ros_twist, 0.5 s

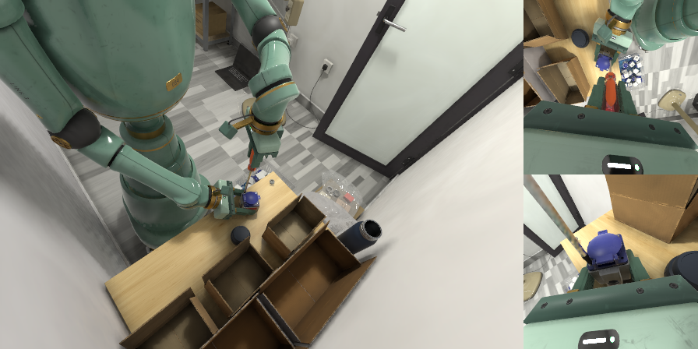R 441 -53 769, 74 53 -41, 57 -82 -1, 51. L 412 -51 992, 0 0 -100, -68 73 0, 23. Base. Camera 504 -407 1461, -9 57 -82, 88 43 20

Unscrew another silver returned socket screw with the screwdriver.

right_twist: {linear: {x: 0.000, y: 0.000, z: 0.000}, angular: {x: 0.00, y: 0.00, z: 0.00}}
right_gripper: {position: 0.041}
left_twist: {linear: {x: 0.006, y: -0.001, z: 0.000}, angular: {x: 0.01, y: 0.01, z: 2.21}}
left_gripper: {position: 0.000}
cmd_vel: {linear: {x: 0.000, y: 0.000}, angular: {z: 0.000}}
